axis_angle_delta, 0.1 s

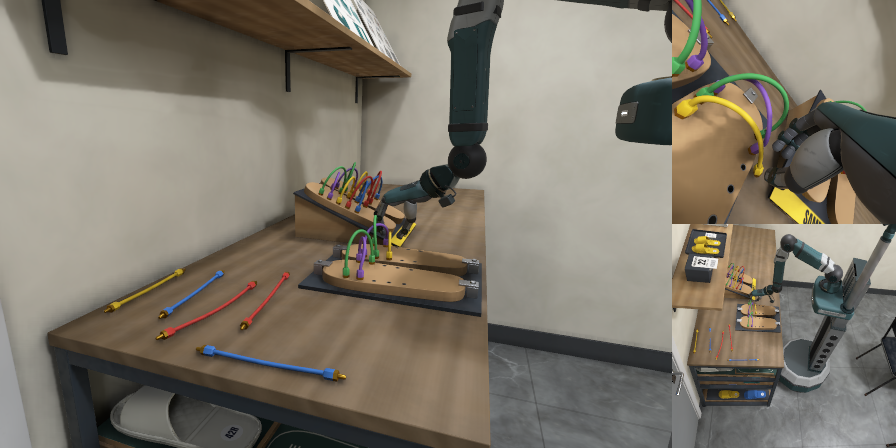R 554 -37 60, 24 -18 -95, 97 13 22, 23, tips 15 28 124, 24 65 126, 6 66 126. Base. Camera 219 822 307, 48 -84 -25, -87 -50 1

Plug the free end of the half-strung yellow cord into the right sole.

position: 0.1 0.0 -1.0; rotation: 0.54 0.77 -0.33 1.5; gripper: 2.3; thumb: 0.0 0.0 0.0; index: 0.0 0.0 0.0; middle: 0.0 0.0 0.0
base: 0.0 0.0 0.0
